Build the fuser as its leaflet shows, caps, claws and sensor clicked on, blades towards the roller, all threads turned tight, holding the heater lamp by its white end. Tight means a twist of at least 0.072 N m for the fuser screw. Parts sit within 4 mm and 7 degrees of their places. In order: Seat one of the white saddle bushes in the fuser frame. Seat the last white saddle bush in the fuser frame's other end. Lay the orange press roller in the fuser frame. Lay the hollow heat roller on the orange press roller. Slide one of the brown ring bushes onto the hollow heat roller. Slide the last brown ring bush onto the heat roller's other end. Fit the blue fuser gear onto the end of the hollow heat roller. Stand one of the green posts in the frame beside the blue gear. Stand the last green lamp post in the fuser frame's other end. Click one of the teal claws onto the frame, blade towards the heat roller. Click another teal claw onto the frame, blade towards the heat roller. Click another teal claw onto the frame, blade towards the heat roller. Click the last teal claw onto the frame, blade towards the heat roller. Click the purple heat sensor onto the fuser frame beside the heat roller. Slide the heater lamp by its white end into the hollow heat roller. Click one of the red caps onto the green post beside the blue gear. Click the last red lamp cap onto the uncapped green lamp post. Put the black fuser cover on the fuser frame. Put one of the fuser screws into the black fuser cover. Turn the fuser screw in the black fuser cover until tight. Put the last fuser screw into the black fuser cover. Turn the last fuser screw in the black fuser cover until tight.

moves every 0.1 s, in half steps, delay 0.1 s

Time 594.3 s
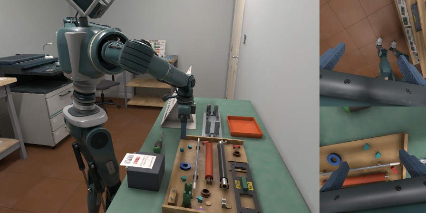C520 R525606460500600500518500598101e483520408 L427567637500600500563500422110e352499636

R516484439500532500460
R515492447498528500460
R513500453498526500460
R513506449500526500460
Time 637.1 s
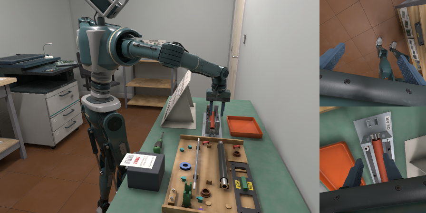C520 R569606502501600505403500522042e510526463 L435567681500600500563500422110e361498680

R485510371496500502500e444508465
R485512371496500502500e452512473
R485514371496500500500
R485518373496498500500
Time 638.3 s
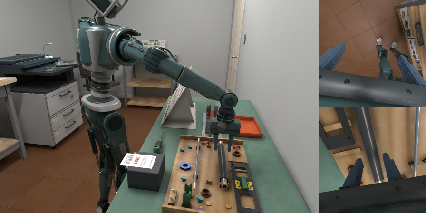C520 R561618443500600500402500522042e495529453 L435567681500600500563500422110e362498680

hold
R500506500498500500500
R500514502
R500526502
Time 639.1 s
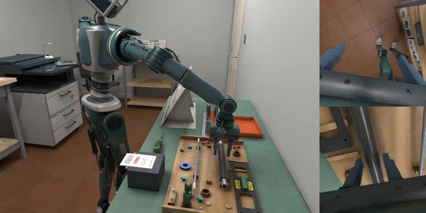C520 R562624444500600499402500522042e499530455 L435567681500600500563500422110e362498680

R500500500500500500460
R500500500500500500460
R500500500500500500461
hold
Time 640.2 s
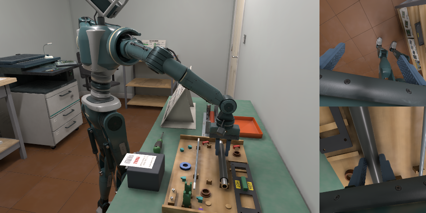C520 R562623444500600499402500522028e498529455 L436567681500600500563500422110e362498680

R501458514
R504458542
R508460572
R512458600
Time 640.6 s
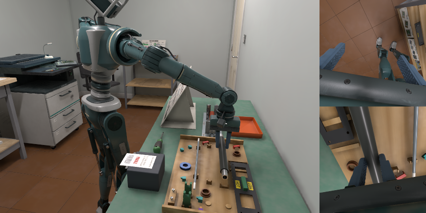C520 R562616447500600499402500522028e494528453 L435567681500600500563500422110e362498680

R512456607
R512462598
R511472580
R508482574e521504511
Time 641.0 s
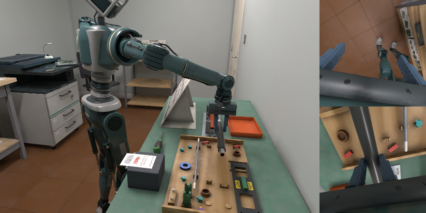C520 R565607468500600499402500522028e496526454 L435567681500600500563500422110e362498680

R509488580e529506516
R512490600
R515492617
R515492627
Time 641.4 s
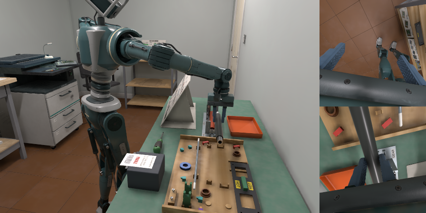C520 R567605486500600499402500522028e502527457 L435567681500600500563500422110e361498680

R515492629
R515492629
R515494627
R515500623498500500500
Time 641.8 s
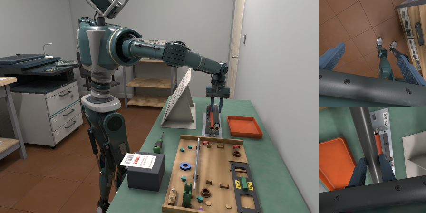C520 R570603513500600499402500522028e515526468 L435567681500600500563500422110e362498680

R514506613e561496579
R509510592e546496568
R508510564
R504514534
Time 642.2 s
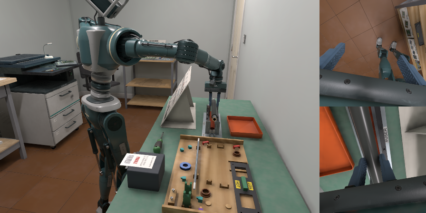C520 R573605536500600498402500522028e527525483 L436567681500600500563500422110e362498680

R501516512
hold
R500502498
R500498500
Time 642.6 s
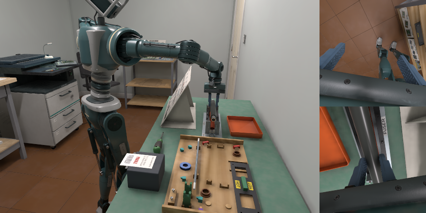C520 R574608541500600499402500522028e529526487 L436567681500600500563500422110e362498680

hold
R500500500
R500510500500502500500
R500518500
R500520498500502500500
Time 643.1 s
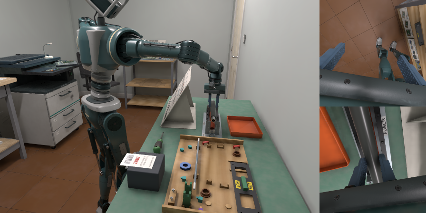C520 R574609541500600499403500523028e530527487 L435567681500600500563500422110e361498680

R500520498
R498528500
R500536500
R500530500
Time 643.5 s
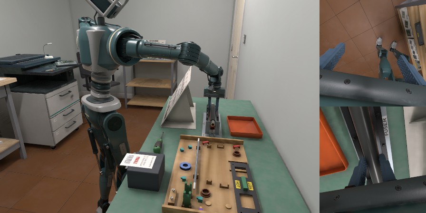C520 R574615541500600499403500523028e530528488 L435567681500600500563500422110e361498680

R500516500
R500506500
hold
hold
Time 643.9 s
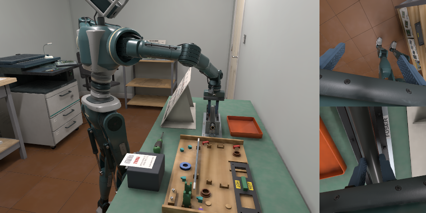C520 R574618541500600499403500523028e531530490 L435567681500600500563500422110e361498680

hold
R500502500500500500510
R500502500500500500506
R500502500
hold
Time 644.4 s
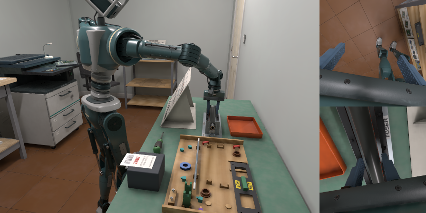C520 R574618541500600499403500523034e531530490 L435567681500600500563500422110e361498680

hold
hold
R500486500
R498472500502500500500
R500464500
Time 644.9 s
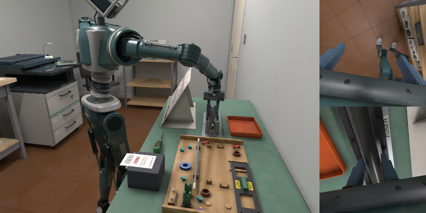C520 R574618541500600499403500523034e531530490 L435567681500600500563500422110e361498680

R500466498500498500512
R502476492502488500500
R501486480506476500500
R502490468510462501500
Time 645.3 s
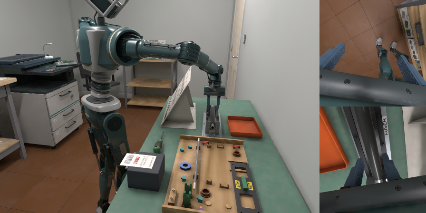C520 R574611540500600500402500520043e529528487 L435567681500600500563500422110e361498680

R502490462512452501500
R502490462512452499500
R500492468510458499500
R501494474508468502500
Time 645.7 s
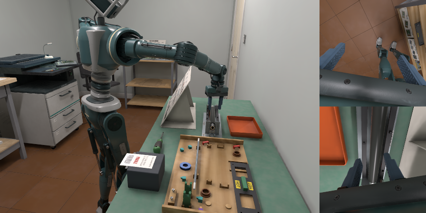C520 R574609533499600508401500489046e525527479 L435567681500600500563500422110e361498680

R501496480506474502500
R501496482504478502500
R501498482504478502500
R501498478506474502500
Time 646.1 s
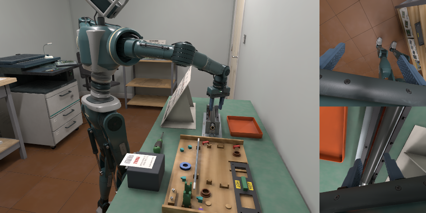C520 R574608528496599512405500469046e523527476 L435567681500600500563500422110e361498680

R501498476506470504500
R501500476506472504500
R499500476506470504500
R498500464508460506500
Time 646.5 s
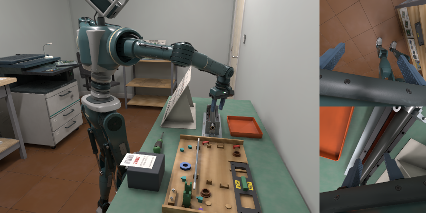C520 R574607523491598515413500450046e521527475 L435567681500600500563500422110e361498680

R499500454509446510500
R499500446509436512500
R499500442511432513500e515500519
R498500438509430514500
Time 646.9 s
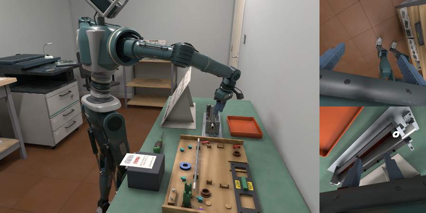C520 R574607514479597516437499423046e522528475 L435567681500600500563500422110e361498680

R498498438507430514500
R497500444505436514500
R499500450503446512500
R500500462501458510500
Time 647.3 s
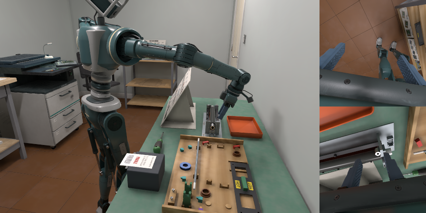C520 R573607502463593507480500402046e525529480 L435567681500600500563500422110e361498680

R498500468500466508500
R497500474500472506500
R497500474498474506500
R495500478498474506500
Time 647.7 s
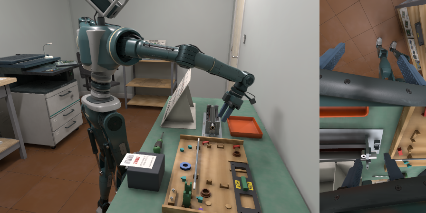C520 R573607495457590498507501400046e527530484 L435567681500600500563500422110e362498680

R495500478498476506500
R495500478498478504500
R495500478498478504500
R497500480498478504500
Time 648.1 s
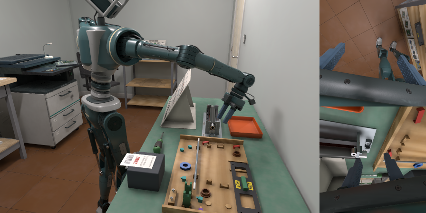C520 R572607490454588489524500403046e528531485 L435567681500600500563500422110e362498680

R499500478498476506500
R502502468496468506500
R505506456494458508500
R509510445493448510500
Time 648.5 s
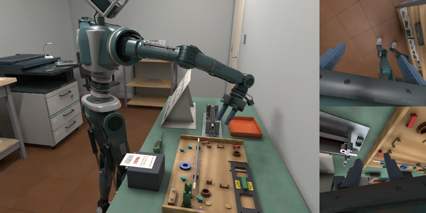C520 R571607485454586479542500409046e528531485 L435567681500600500563500422110e362498680

R513512441491442511500
R513510447490446509500
R512508457492456506500
R508506465494468504500e500492496
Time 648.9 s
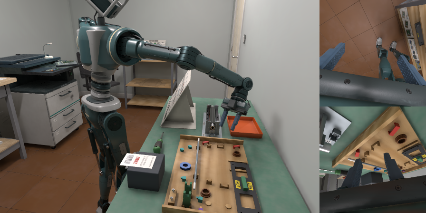C520 R574609473460581457573500432046e528532486 L435567681500600500563500422110e362498680

R509504473494474504500e498492498
R509504475494474504500
R508506471494472504500
R506506472494472502500
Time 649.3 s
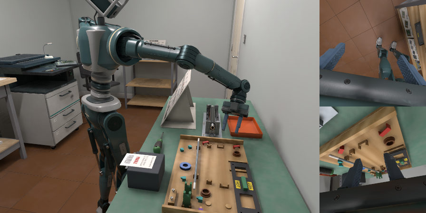C520 R576610467468578446586500449046e528531485 L435567681500600500563500422110e361498680

R505506476494476500500
R505508478494476500500
R507512476494474502500
R508518463492462502500
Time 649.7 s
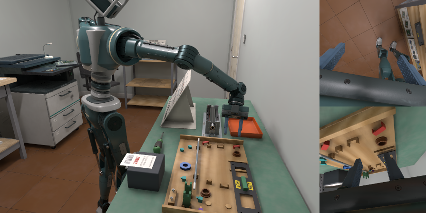C520 R577611462478575437594499467046e526531482 L435567681500600500563500422110e362498680

R509522455490452501500
R509522455488452501500
R510518463490458501500
R509514473492470500500
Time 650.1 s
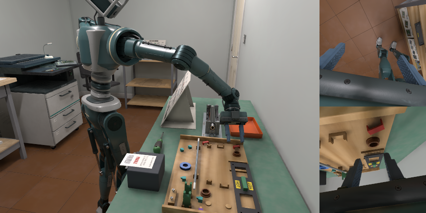C520 R579615453498569428600499497046e523531477 L435567681500600500563500422110e362498680

R505510484496480500500
R504506492
R502502498500496498500
hold
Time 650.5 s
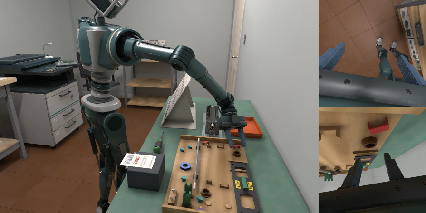C520 R580618449510567426599500513046e521531474 L435567681500600500563500422110e362498680

R500498500500500500500
hold
hold
R500520498
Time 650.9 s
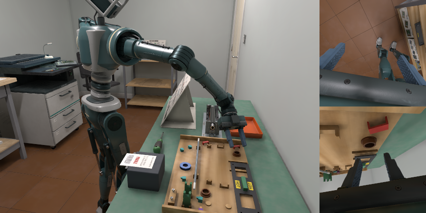C520 R580617449510567426599500514046e521531474 L435567681500600500563500422110e362498680

R498538496
R498540498
R500528500
R500514500
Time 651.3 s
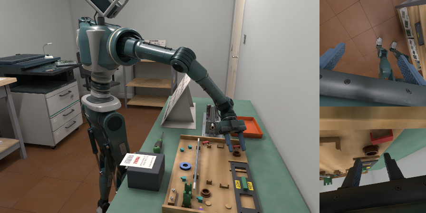C520 R580623448510566426599500513046e523533477 L435567681500600500563500422110e362498680

hold
hold
R500500500500500500460
R500500500500500500460
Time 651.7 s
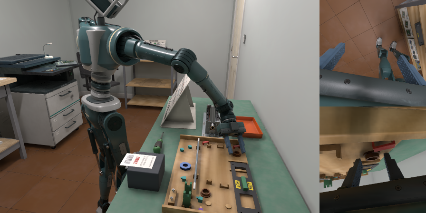C520 R580625448510567426599500513046e523534478 L435567681500600500563500422110e362498680

R500500500500500500460
R500500500500500500466
hold
hold
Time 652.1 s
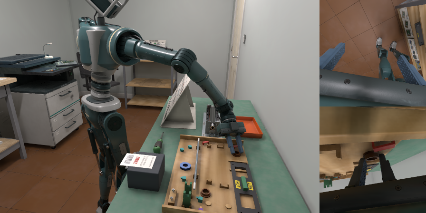C520 R580625448510566426599500513027e523534478 L435567681500600500563500422110e362498680

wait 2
R500494500
R500486500
R500486500
R500492500
R494496500508506502500
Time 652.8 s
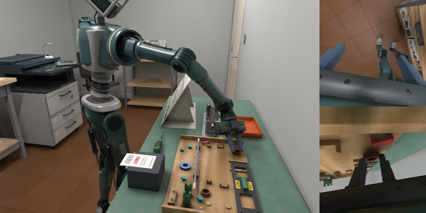C520 R580623448510567426599500513027e523533477 L435567681500600500563500422110e362498680

R488496503518512501500
R484498501520514501500
R484498501518512503500
R488500501518512503500
